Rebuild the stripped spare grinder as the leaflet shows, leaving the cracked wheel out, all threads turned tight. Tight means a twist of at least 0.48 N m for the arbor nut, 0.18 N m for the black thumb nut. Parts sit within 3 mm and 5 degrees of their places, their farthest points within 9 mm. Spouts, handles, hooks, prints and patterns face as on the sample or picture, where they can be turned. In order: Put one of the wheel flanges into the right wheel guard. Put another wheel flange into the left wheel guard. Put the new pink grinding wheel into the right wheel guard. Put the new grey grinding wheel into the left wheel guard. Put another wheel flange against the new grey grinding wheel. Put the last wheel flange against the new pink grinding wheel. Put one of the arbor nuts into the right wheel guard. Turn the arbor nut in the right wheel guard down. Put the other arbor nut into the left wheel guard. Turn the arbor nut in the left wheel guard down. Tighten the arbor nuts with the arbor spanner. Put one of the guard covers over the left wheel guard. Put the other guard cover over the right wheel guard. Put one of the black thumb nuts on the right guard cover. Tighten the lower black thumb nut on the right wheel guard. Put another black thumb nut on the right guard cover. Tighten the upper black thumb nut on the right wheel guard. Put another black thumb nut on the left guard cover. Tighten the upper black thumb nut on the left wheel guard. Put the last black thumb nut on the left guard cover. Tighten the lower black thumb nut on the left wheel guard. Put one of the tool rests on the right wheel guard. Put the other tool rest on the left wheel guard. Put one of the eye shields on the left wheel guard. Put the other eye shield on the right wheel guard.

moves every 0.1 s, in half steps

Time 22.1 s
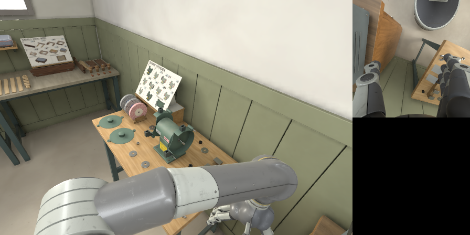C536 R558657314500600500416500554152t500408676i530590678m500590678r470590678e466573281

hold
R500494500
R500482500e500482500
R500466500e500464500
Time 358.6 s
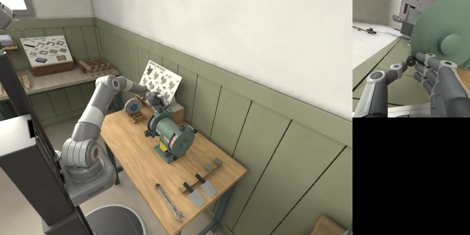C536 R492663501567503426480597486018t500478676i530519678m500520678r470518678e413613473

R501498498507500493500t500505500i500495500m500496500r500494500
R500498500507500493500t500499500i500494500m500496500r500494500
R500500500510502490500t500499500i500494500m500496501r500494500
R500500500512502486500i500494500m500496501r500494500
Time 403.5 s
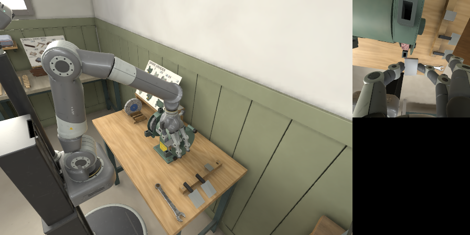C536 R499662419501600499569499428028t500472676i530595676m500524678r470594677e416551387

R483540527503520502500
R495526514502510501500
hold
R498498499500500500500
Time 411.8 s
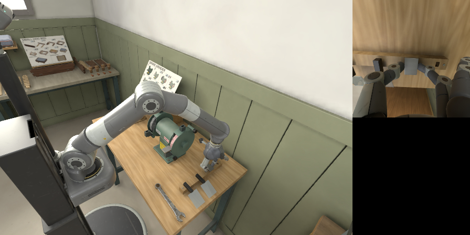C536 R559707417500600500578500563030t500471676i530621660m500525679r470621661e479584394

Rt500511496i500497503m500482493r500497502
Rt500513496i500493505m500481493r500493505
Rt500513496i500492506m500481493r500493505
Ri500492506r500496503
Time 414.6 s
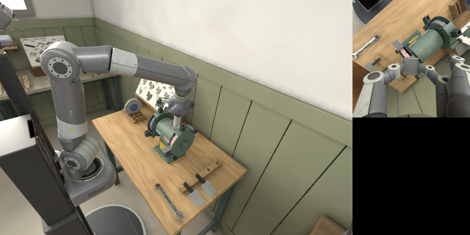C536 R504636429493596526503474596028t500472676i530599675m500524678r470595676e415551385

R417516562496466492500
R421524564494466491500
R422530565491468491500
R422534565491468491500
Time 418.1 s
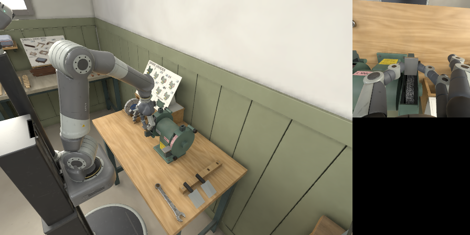C536 R464673464500600500438500578028t500472676i530599675m500524678r470595676e420552392

R501512498
R500522500
R500524500
R501520498
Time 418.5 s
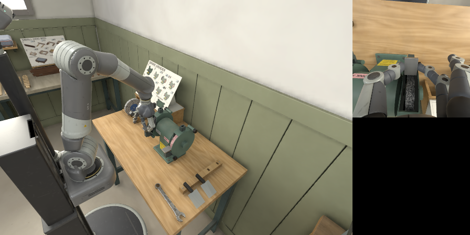C536 R464676464500600500438500578028t500472676i530599675m500524678r470595676e423552393

R498512499
hold
hold
R501500498t500510497i500499500m500486496
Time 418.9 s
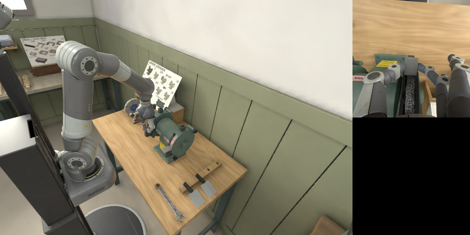C536 R464678464500600500438500578028t500472676i530599675m500524678r470595676e424552393

R501498498t500503499m500495499
Rt500499500i500501500m500501500
R500498500t500498500i500501500m500502500
R500496500t500496500m500503500
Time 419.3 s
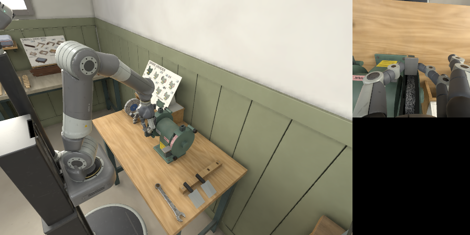C536 R464678464500600500438500578033t500471676i530600675m500527678r470595676e424552393

R500494500t500495500m500503500
R500482500t500494500i500512493m500506500r500514493
R500472500t500496500i500514491r500517491
R500478500i500514491r500517490
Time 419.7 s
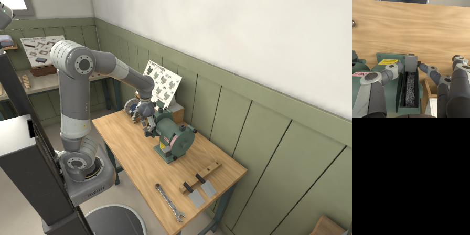C536 R464673464500600500438500578043t500465676i530610669m500532678r470607670e421552392

Ri500511492r500516489
Ri500512490r500514490
Ri500510492r500511492
R498496499t500504500i500507494m500495500r500506495
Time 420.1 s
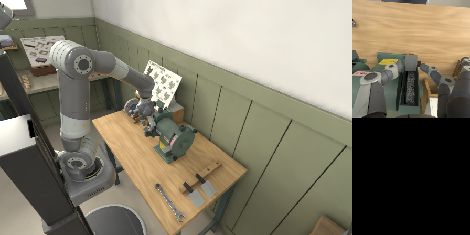C536 R464673464500600500438500578044t500465676i530623659m500533678r470623658e420552392

R500484500503504500500t500505500m500494500
R504466498504508498500r500501499
R517446490507514497500t500505500i500501499m500494500
R533430481511520495500t500505500
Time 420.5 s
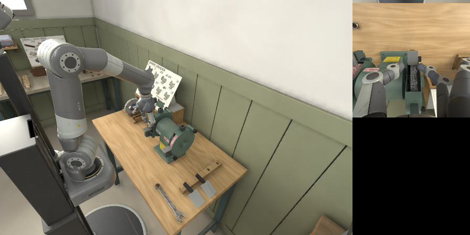C536 R467664462502600504445497583032t500470676i530622659m500526678r470623659e412551391

R552430471512524496500t500501500m500498500
R565436460514528498500t500507498i500501499m500489496r500500499
R574440457516530499500t500502500i500502498m500499500r500502498
R575442455514530500500t500505499i500501499m500492498r500501499
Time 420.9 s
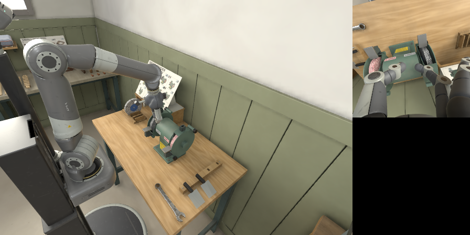C536 R481649454506599515463488592022t500475675i530622660m500520677r470620661e402550388

R575446452512532501500t500500501i500504496m500504502
R578450452512534501500i500504496r500505496
R579456450512534504500m500505501
R581466447511534505500i500504496
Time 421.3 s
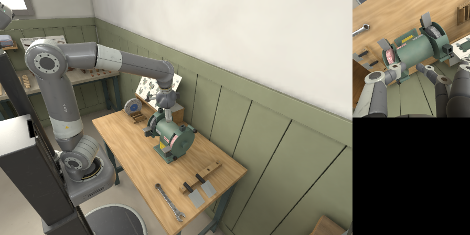C536 R498639444508597523488478597025t500475676i530622660m500523678r470624658e404550388

R585482442508534506500r500501499
R584496439507534507500
R581514437505532506500
R577530439504532508500
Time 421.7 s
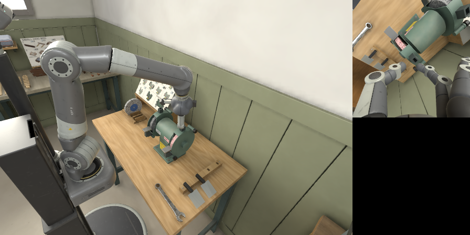C536 R517639430508596525515474595026t500474676i530622660m500523678r470625657e417551385

R570544442501534508500
R565556443500534507500e567514478
R556566444497532508500
R551572445496532509500
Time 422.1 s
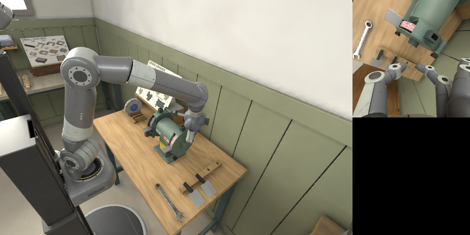C536 R530652417507597523540476588026t500474676i530622660m500524678r470625657e432554381

R549576451494530508500
R547580455491530509500
R543584457490528508500
R538586460490526508500
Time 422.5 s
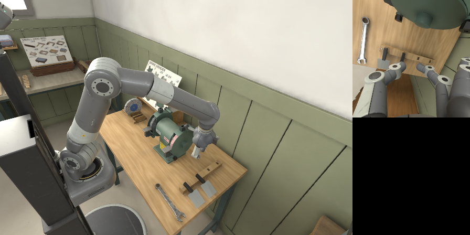C536 R540670407504599516561485578026t500474676i530622660m500524678r470625657e448560378

R529590466490526508500
R520594475488524506500
R506598485485522507500
R496594495487518505500
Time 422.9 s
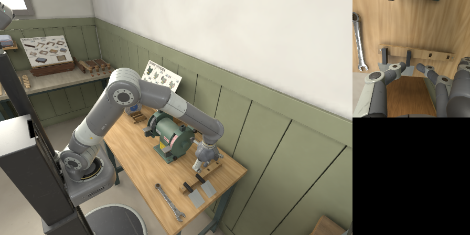C536 R544691401499600506575496566026t500474676i530622660m500524678r470625657e462568380

R493576500490514503500
R494552501493510503500
R497526500
R499506502498500499500
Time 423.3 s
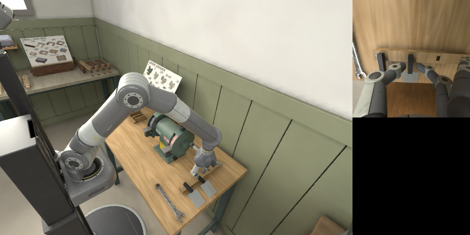C536 R543701401498600502579500562026t500474676i530622660m500524678r470625657e468572383

R498498499
hold
hold
hold
R499514502
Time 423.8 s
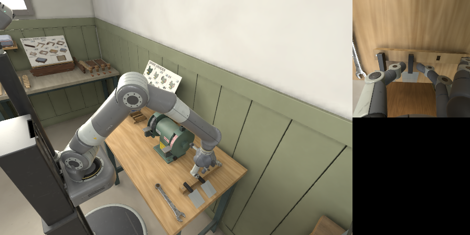C536 R543701401498600502579500562026t500474676i530622660m500524678r470625657e467572383

R499530502
R499534502
R500526500
R498514499
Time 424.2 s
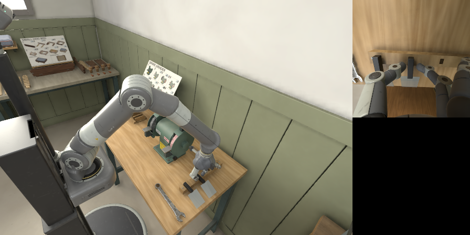C536 R543707401498600502579500562026t500474676i530622660m500524678r470625657e470575383

R500504500
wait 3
Rt500504500i500503497m500496500
Rt500505500m500495500
Rt500505500
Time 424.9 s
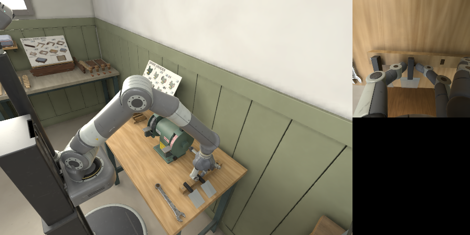C536 R543708401498600502579500562019t500478676i530621660m500520678r470625657e471575383

Rt500505500m500495500
Rt500505500m500495500
Rt500505500m500495500
Rt500501500m500499500
Rt500507497i500502498m500489495r500497502
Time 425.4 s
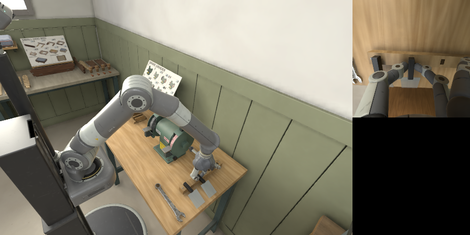C536 R543708401498600502579500562013t500481676i530621660m500517679r470625657e470575383

Rt500514494i500498501m500478490r500494505
Rt500519491i500495504m500471486r500493506
Ri500493505m500473487r500492506
Rt500519492i500495504m500472487r500492506
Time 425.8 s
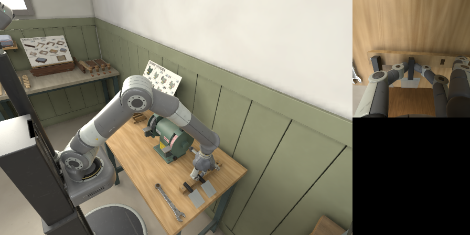C536 R543708401498600502579500562010t500482675i530611668m500515678r470616664e471575383

R500500500t500518492i500497502r500492506
Ri500499500r500492505
Rr500492505
R500496500i500501499r500492505
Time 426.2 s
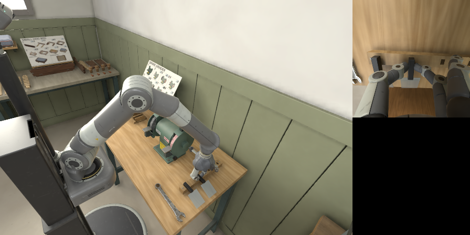C536 R543708401498600502579500562009t500482675i530604673m500515678r470607670e471575383

R500482500r500492505
R499464502r500492505
R492436501498506499500
R483416500496512499500
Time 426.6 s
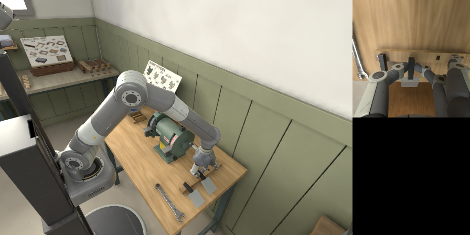C536 R542698401499600502581500559009t500482675i530603673m500515678r470599675e466571384

R468404500496520499500
R458400500493526500500
R454400502491532499500
R453404508491536499500
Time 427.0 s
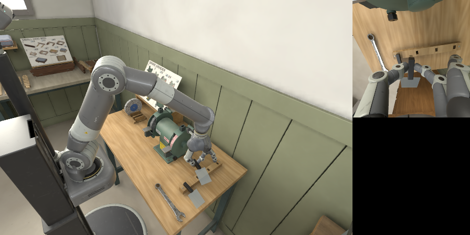C536 R533676402501600497591501541009t500482675i530603673m500515678r470598676e450561386

R450408516493536500500
R446414521493536500500
R447420531494536498500
R445428540494538498500
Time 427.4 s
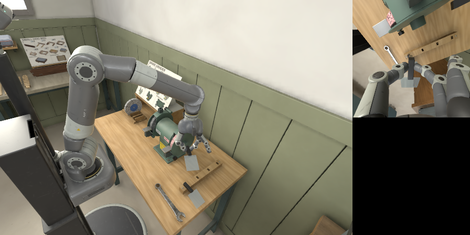C536 R521657407501600492599500514009t500482675i530603673m500515678r470598676e433554388

R442436547496538499500
R443444553497536498500
R443450560497536498500
R446454567498538499500
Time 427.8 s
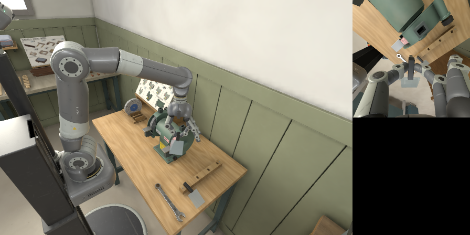C536 R508645419501599489599497486009t500482675i530603673m500515678r470598676e421552388

R449460572501538498500
R452466576501536498500
R453472582501536498500
R455476588504536498500
